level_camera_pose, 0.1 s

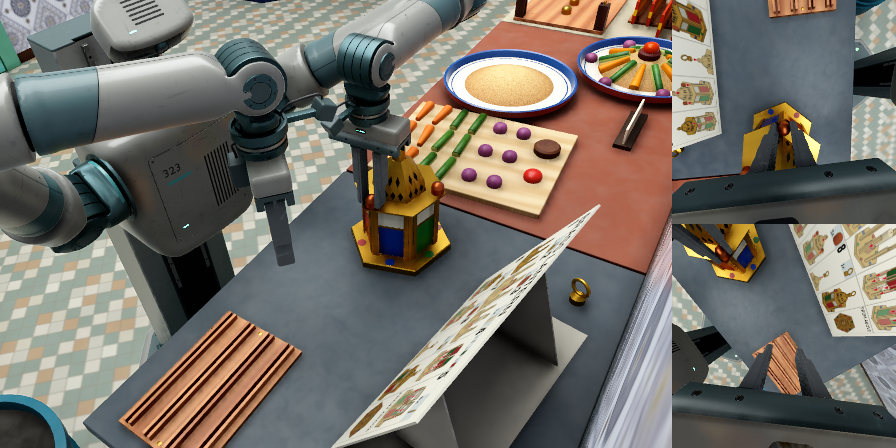R -121 554 576, 0 100 0, 23 0 -97, 42. L 12 643 776, 0 100 0, -85 0 53, 22. Base. Camera 794, -5 67 74, 100 8 0
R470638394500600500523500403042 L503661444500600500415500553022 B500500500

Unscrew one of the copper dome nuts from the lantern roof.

L503661444500600500401500515016
